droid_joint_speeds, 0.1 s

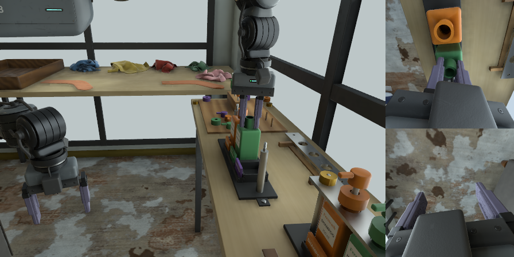R joints 7 -5 -37 90 0 -99 38, 391 24 750, 0 0 -100, 0 -100 0, 94. L joints 106 -7 120 100 60 10 -35, 435 479 923, 0 0 -100, 55 83 0, 23. Torso joints 421. Base. Camera 938 128 1163, -85 34 -40, 37 93 1

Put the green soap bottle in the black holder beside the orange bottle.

[0.00, 0.00, 0.00, 0.00, 0.00, 0.00, 0.00, 0.00, 0.00, 0.00, 0.00, 0.00, 0.00, 0.00, 0.00, 0.56, 0.000, 0.000, 0.000, 0.00]
